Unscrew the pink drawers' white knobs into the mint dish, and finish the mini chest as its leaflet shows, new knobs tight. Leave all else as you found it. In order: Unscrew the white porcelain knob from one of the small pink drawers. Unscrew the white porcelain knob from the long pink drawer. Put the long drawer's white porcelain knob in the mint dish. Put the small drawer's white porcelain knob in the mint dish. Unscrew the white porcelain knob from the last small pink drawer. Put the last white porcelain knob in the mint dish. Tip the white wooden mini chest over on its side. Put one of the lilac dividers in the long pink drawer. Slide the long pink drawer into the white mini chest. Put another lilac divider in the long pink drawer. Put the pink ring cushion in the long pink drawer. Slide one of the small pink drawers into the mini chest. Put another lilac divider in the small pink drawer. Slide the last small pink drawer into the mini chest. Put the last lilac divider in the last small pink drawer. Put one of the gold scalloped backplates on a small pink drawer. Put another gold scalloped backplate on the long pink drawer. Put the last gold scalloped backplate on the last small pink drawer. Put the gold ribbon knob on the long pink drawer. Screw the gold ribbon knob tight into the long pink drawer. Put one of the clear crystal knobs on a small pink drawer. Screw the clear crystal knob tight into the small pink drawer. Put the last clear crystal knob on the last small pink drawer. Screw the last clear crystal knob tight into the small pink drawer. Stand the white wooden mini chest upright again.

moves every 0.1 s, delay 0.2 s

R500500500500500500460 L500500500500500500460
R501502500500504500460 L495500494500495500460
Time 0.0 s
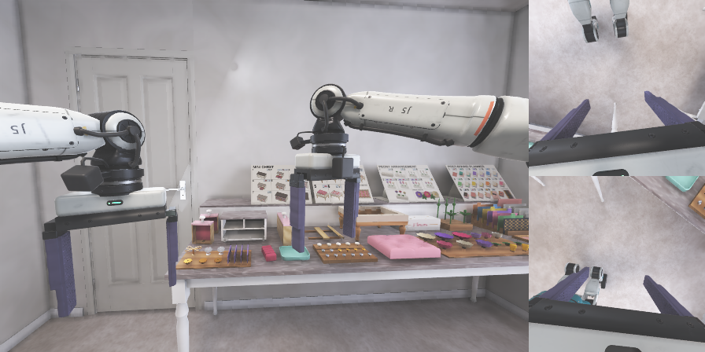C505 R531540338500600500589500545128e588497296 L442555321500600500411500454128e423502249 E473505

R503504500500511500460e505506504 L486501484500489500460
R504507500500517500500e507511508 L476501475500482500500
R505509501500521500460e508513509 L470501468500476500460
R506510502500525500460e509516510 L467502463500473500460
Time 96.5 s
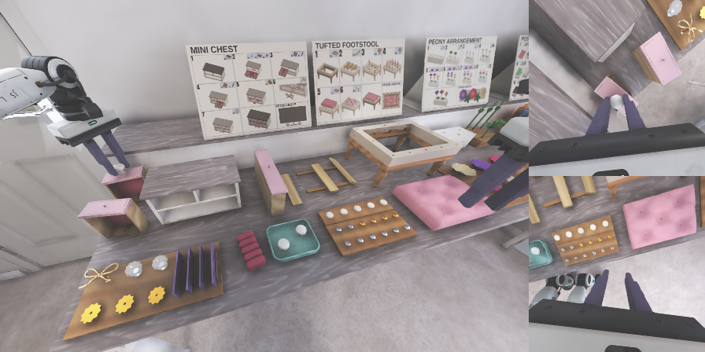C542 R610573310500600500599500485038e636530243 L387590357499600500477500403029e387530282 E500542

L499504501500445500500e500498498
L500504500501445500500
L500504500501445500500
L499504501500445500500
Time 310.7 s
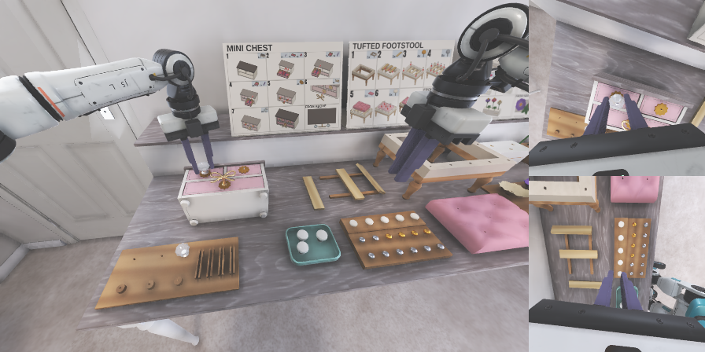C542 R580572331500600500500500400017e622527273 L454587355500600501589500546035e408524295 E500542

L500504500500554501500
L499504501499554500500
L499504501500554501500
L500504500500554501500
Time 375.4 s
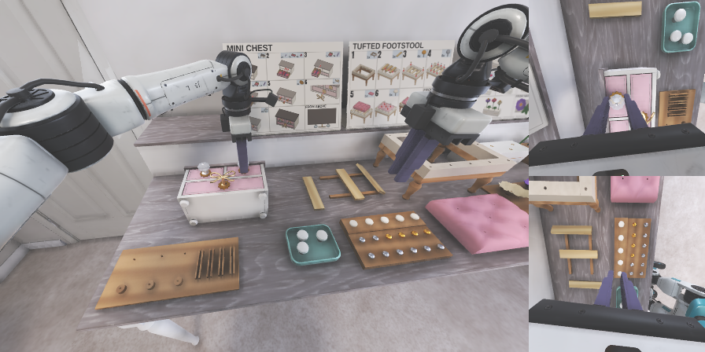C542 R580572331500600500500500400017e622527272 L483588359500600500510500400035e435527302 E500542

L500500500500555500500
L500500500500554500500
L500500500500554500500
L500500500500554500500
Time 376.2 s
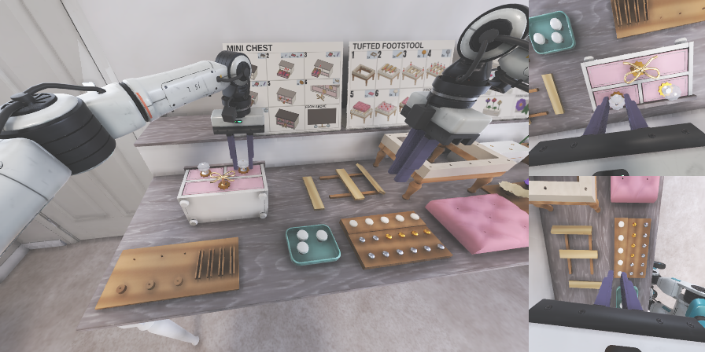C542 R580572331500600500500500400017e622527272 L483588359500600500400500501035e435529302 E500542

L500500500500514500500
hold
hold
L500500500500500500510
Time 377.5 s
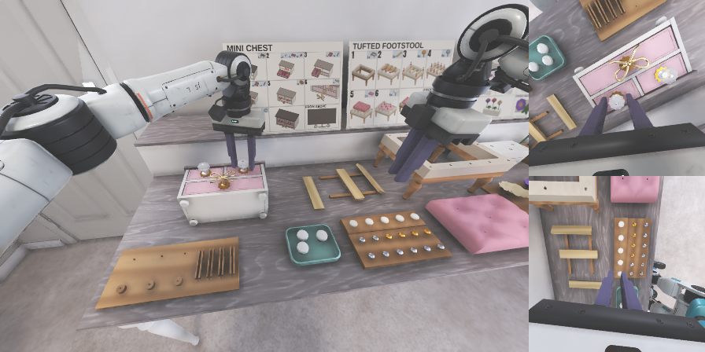C542 R580572331500600500500500400017e622527272 L483588359500600500401500512045e435529302 E500542

L500500500500446500500
L500500500500446500500
L500500500500446500500
L500500500500446500500
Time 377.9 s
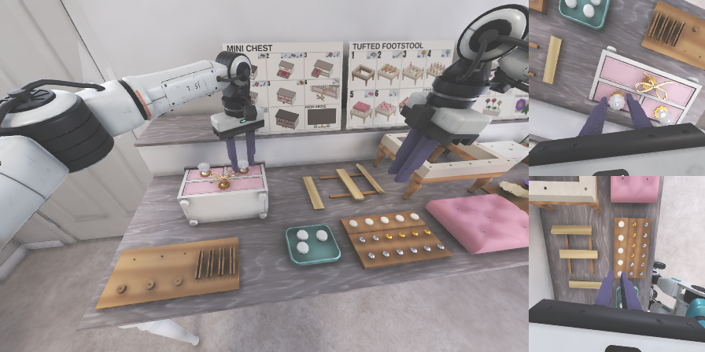C542 R580573331500600500500500400017e622527272 L483588359500600500424500435045e435527302 E500542

L500500500500446500500
L500500500500446500500
L500500500500446500500
L501500500500446500500
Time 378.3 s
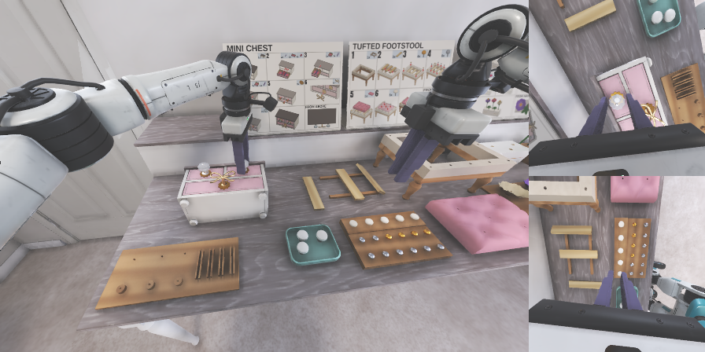C542 R580573331500600500500500400017e622527272 L483588359500600500498500400045e435527302 E500542

L501500500500446500500
L500499500500446500500
L499499500500446500500
L499500500500446500500
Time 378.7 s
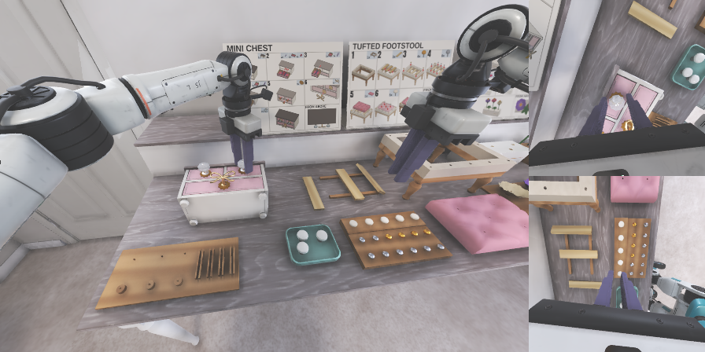C542 R580573331500600500500500400017e622527272 L483588359500600499573500431045e435527302 E500542

L500501500500446501500
L500500500500446501500
L501500499500446500500
L500500500500446500500
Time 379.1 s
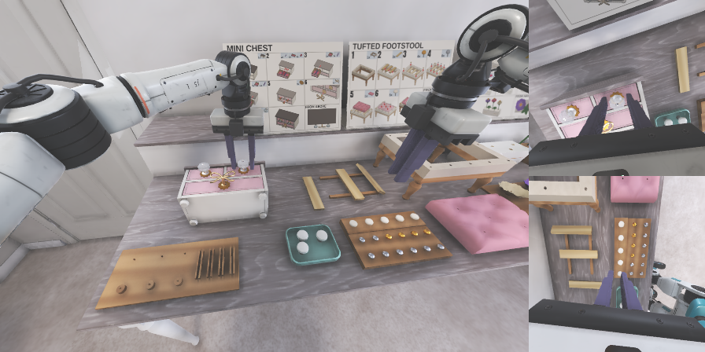C542 R580573331500600500500500400017e622527272 L483588359500600500600500508045e435526302 E500542

L499500500500446500500
L500500500500446500500
L500500500500454500500
L501500500500476500500
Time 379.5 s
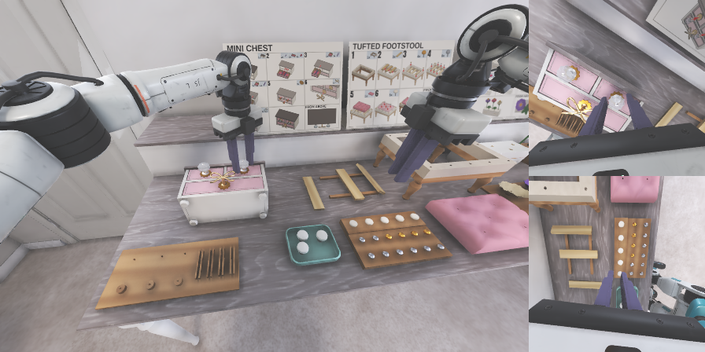C542 R580573331500600500500500400017e622527272 L483588359500600500561500579045e435525302 E500542

L500500500500493500500
hold
L500500500500501500460
L500500500500501500460
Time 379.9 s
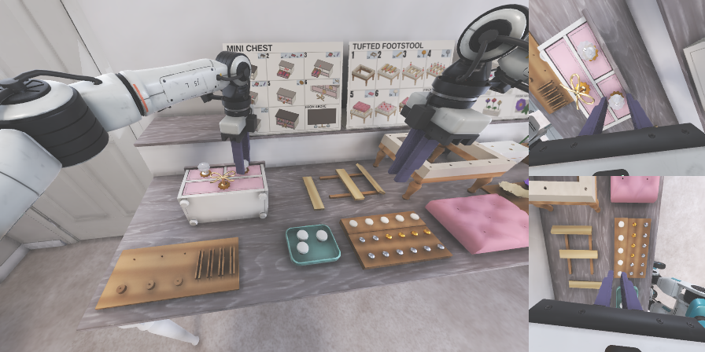C542 R580573331500600500500500400017e622527272 L483588359500600500522500598045e435525302 E500542

L500500500500500500460
hold
L500500500500500500490
L500500500500500500490
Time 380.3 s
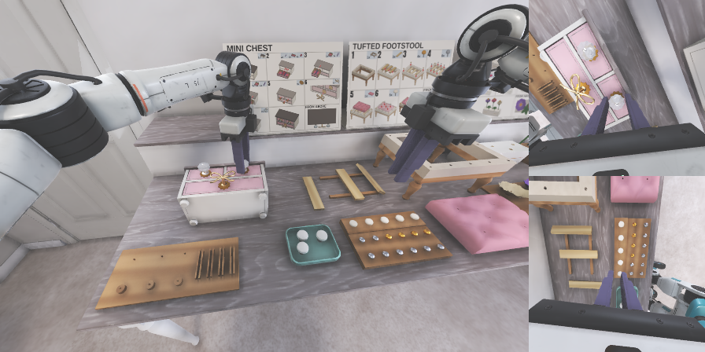C542 R580573331500600500500500400017e622527272 L483588359500600500522500597035e435525302 E500542

L500500500500509500490
L500500500500529500500
L500500500500545500500
L500500500500551500500
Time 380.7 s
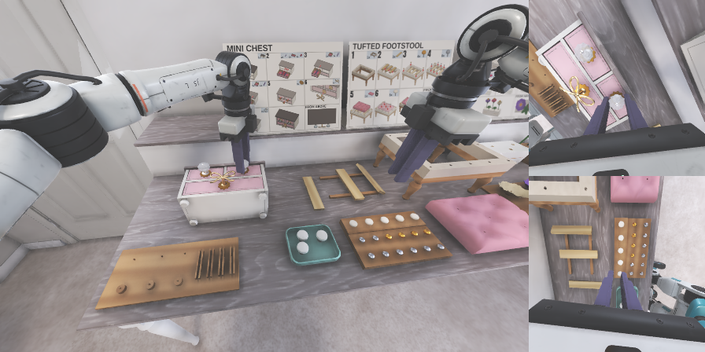C542 R580573331500600500500500400017e622527272 L483588359500600500534500594035e435525302 E500542

L500500500500552500500
L500500500500552500500
L500500500500552500500
L500500500500552500500
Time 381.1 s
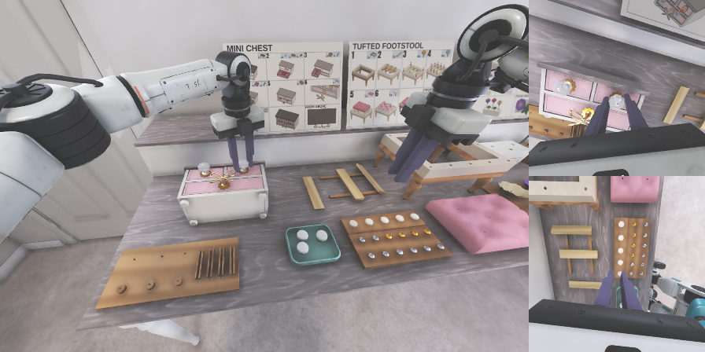C542 R580573331500600500500500400017e622527272 L483588359500600500590500543035e435526302 E500542

L500500500500552500500
L500500500500552500500
L500500500500552500500
L500500500500552500500
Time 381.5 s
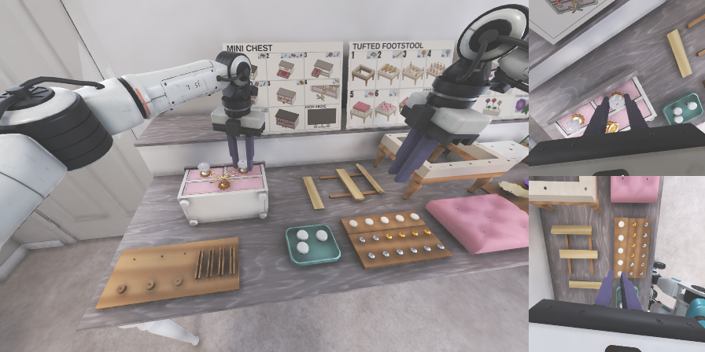C542 R580573331500600500500500400017e622527272 L483588359500600500594500465035e435527302 E500542

L500500500500552500500
L500500500500553500500
L500500500500553500500
L500500500500552500500
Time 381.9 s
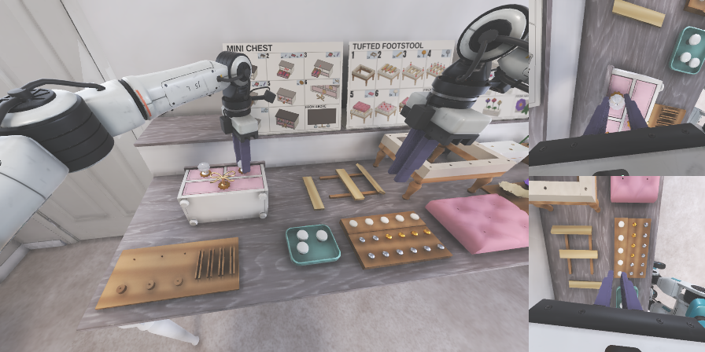C542 R580573331500600500500500400017e622527272 L483588359500600500539500408035e435527302 E500542

L500500500500552500500
L500500500500552500500
L500500500499552500500
L500499500499552500500
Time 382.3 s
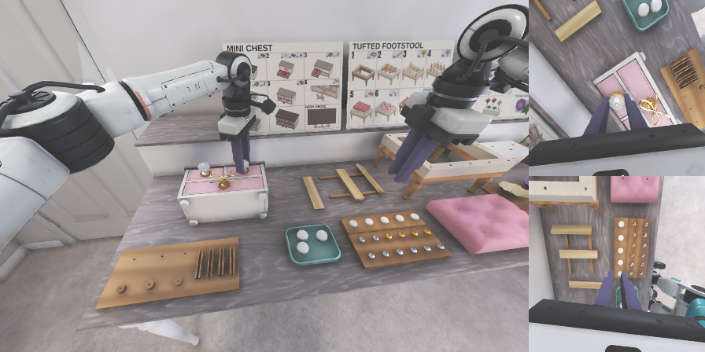C542 R580573331500600500500500400017e622527272 L483588359500600500460500408035e435528302 E500542

L500499500500552500500
L500500500500552500500
L500500500500548500500
L500499500500538500500
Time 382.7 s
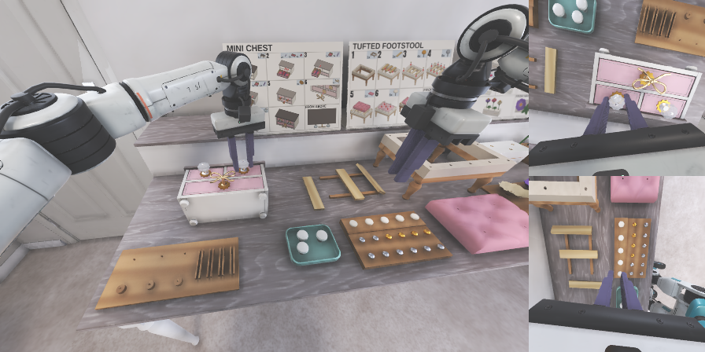C542 R580573331500600500500500400017e622527272 L483588359500600500406500465035e435528302 E500542

L500499500500528500500
L500499500500520500500
L500499500500514500500
L500499500500510500500
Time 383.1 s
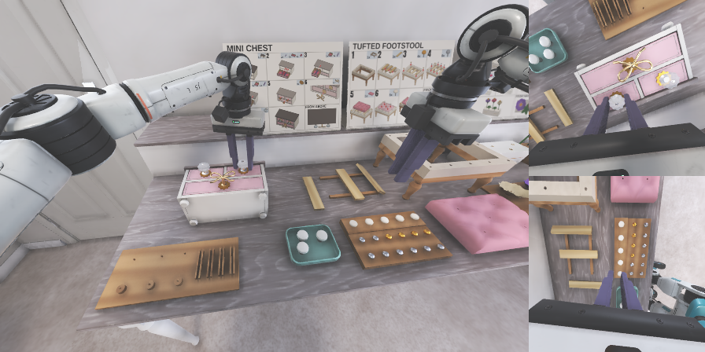C542 R580573331500600500500500400017e622527272 L483588359500600500402500518035e435529302 E500542

L500499500500507500500
hold
hold
hold
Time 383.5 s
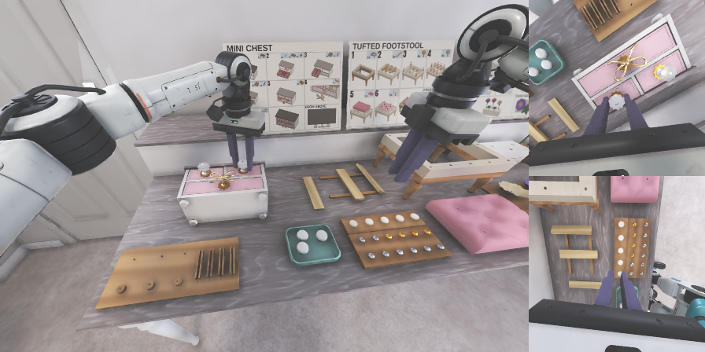C542 R580573331500600500500500400017e622527272 L483588359500600500404500529035e435529302 E500542

hold
hold
hold
hold
L500499500500502500512
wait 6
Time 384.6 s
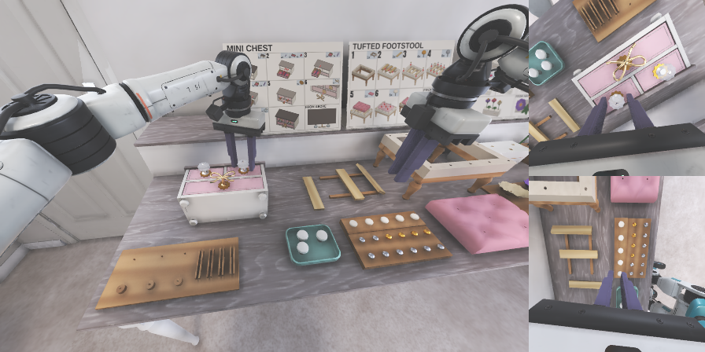C542 R580573331500600500500500400017e622527272 L483588359500600500405500530047e435529302 E500542

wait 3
L500501500
hold
hold
R493501503500504501483 L500486500
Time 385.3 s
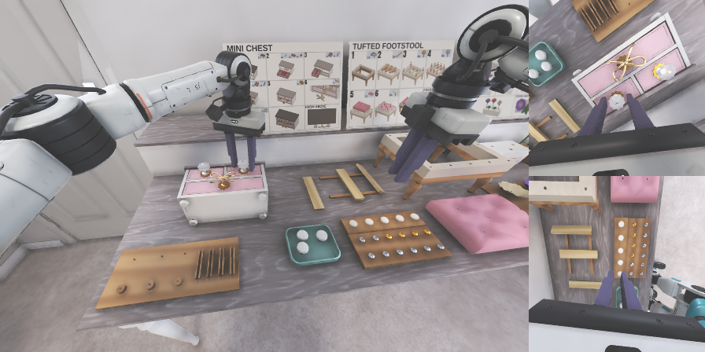C542 R580573331500600500500500400017e622527272 L483588359500600500405500531047e435529302 E500542

R485502506500508502500 L500474500500498500500
R480503508500511503500 L498475500500484498500
R477504510500513504500 L495483500500469497460
R473504512501515504500 L490490499500461496460
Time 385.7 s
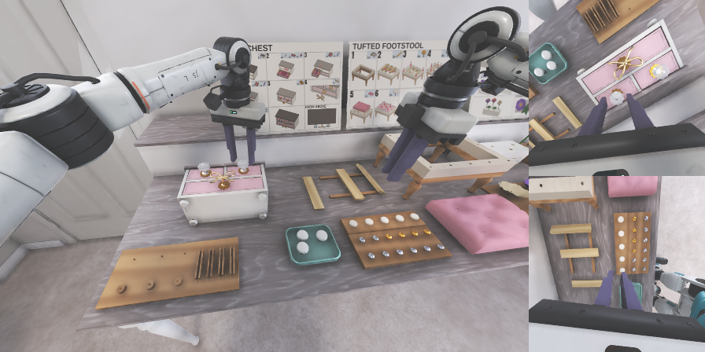C542 R576573333498600500492500400017e620527274 L483581359500600500403500526047e436526302 E500542

R471504512500516504500 L486494498500458495460e475495497
R469505513500517505500 L481495498499456495500
R469505513500517505500 L477495498498456494500
R470505514499517505500 L474497498497456494470
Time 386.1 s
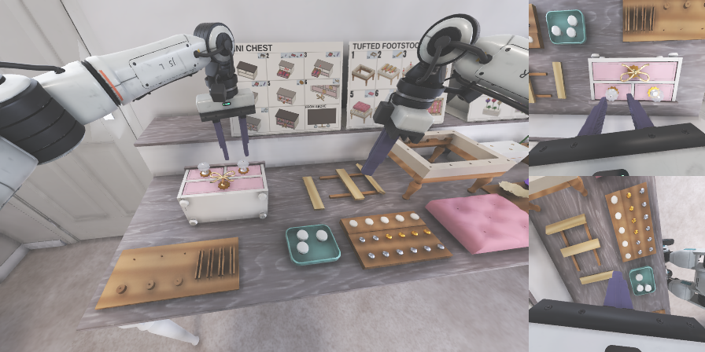C542 R563575338492600501468498405000e615527280 L478577359506600503406507466041e428523301 E500542

R469505514499517505500 L471498496496456494500
R469505513499517505500 L469499496496456494500
R469504513499518505500 L467500496495457494500
R469504513498517505500 L466501496494457493500
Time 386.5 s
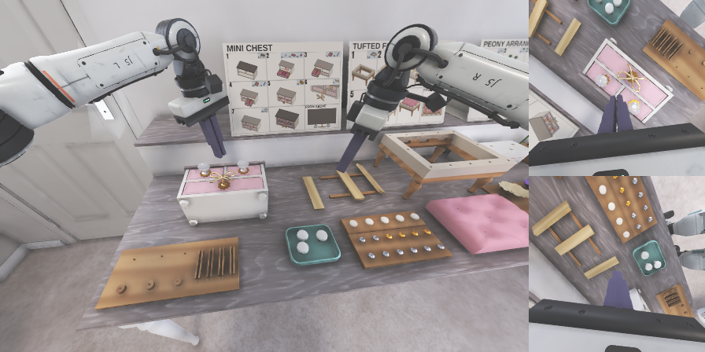C542 R549577344485599502444494417000e608528286 L466575357513599505450511414004e414523297 E500542

R469505513498517505500 L466502496494457493500
R469505513498517506500 L467503496493457493500
R470504513497517506500e482500510 L468504496492457492500e473502481
R470504514497517505500e480498510 L469505497492457492500
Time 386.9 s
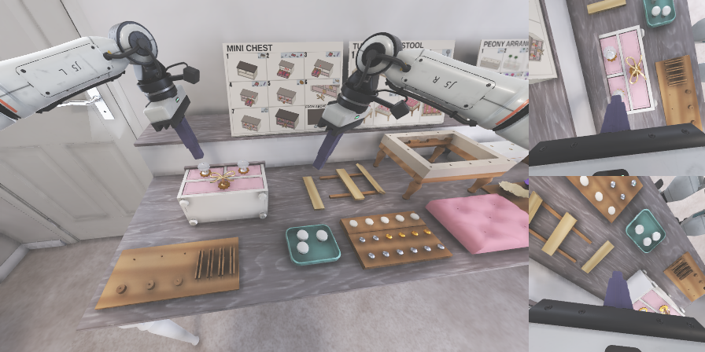C542 R535580349479598503425486435000e600529292 L451576355519598508515505401000e399525290 E500542

R469504514497517505500 L471505497491457492500
R469505513497517506500 L475507497490458492500
R470505513496516506500 L479508498490459492500
R473504512496514505500 L484510499490459492500
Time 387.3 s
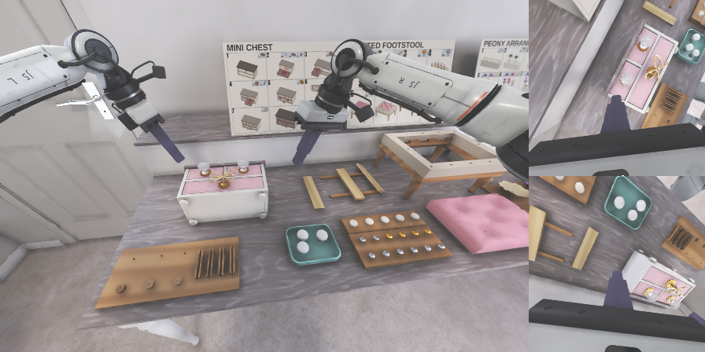C542 R522581355472596504412476459000e591529297 L437578354526596510572487432000e388527282 E500542

R476503510497513504500 L488510499489461492500
R480503508498511503500 L493509499490467492500
R484503507498508503500 L496507499493475494500
R491502504499505502500 L498504500496486497500
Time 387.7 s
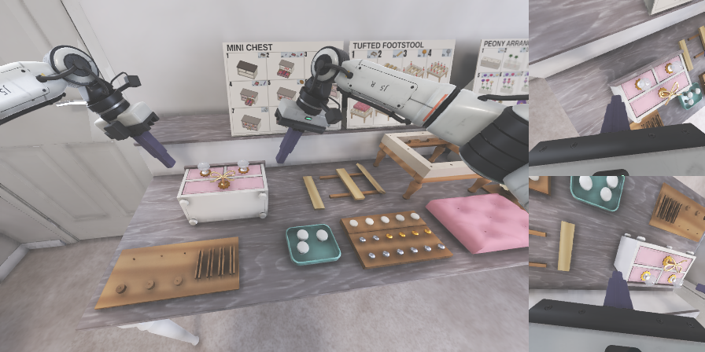C542 R510583360467594505407468480000e582531300 L431582353531594512595470488000e382530276 E500542

hold
hold
hold
hold
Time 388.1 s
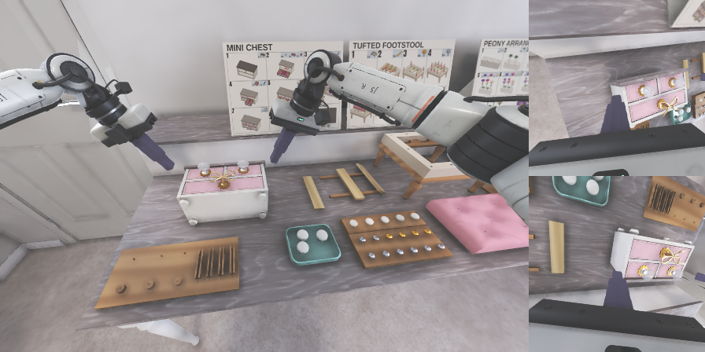C542 R507584362465593506407466486000e579531301 L430583353533593513594466507000e381531275 E500542

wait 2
R499510500 L501511500
R499522500500499500500 L502522499e498503498
R498530499 L502530499e497508497
R498532499 L503531500501499500500e498510499
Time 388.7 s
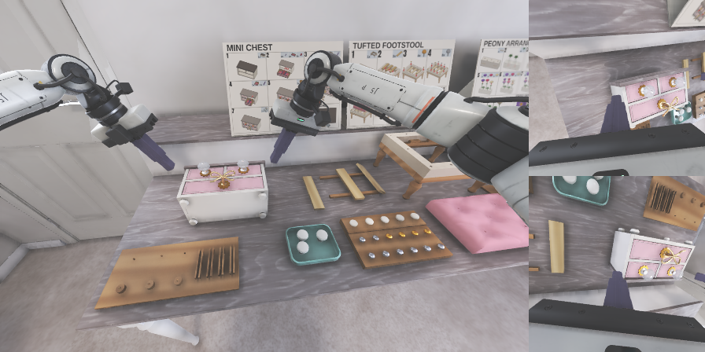C542 R506585362465593506407466486000e579532301 L430585353533593513594466507000e381531275 E500542

R497530499 L504530500
R495525499 L505525500
R493519499 L507519499
R492513499 L508513500
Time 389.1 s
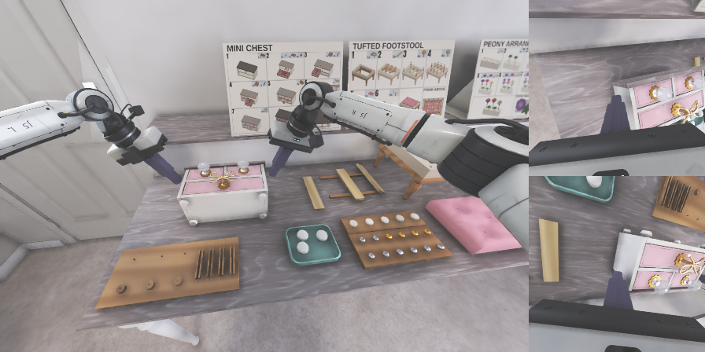C542 R506599361465593506407466485000e579539301 L432599353533593514594466507000e380535274 E500542

R495506500 L505507501
R499502500 L502502501
hold
hold
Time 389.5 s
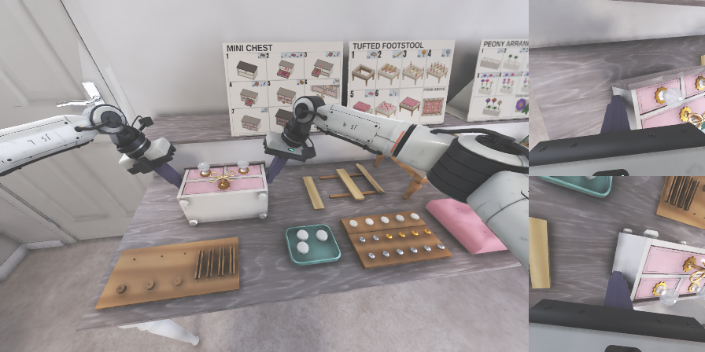C542 R503605361465593506407466485000e577542301 L435605353533593514594466507000e381538275 E500542

R499500500
R497500500 L502500500
R494500499 L505500500
R493500499 L507500501
R492500499 L509500501
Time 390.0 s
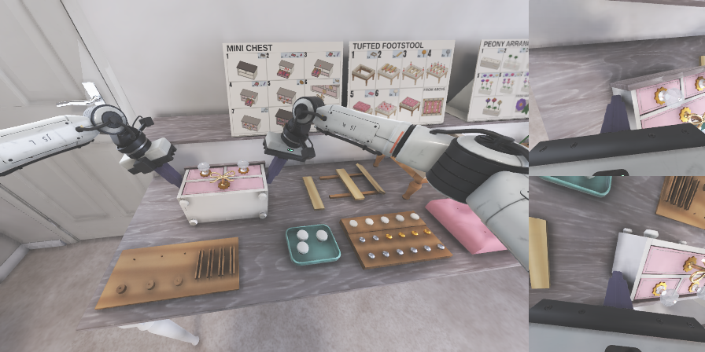C542 R502605361465593506407466485000e577542302 L435605353533593514594466507000e381538276 E500542

R491500499 L509500501
L509500501
hold
L509500501
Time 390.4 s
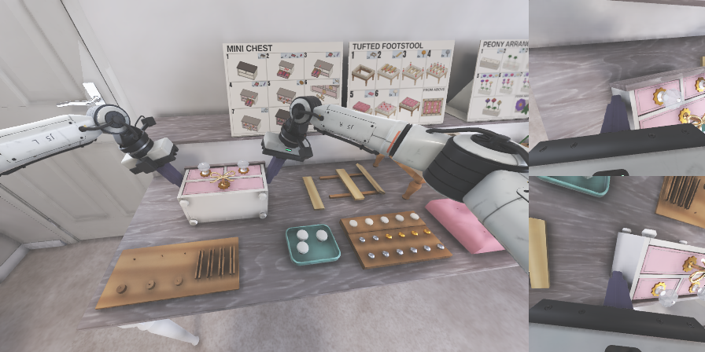C542 R502605361467594506406468486000e576542302 L435605353531594514594467508000e382538276 E500542

R491500499
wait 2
R491498497 L509497499
R492494494 L510493496
R492489491 L510489493
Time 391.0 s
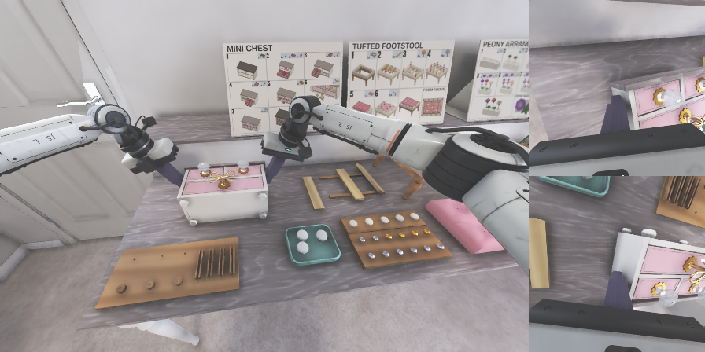C542 R502605361467594506406468486000e575541302 L435605353531594514594468508000e382537277 E500542

R492485489 L510485492
R491483489 L510483493
R491484489 L511484493
R491484489 L511484493
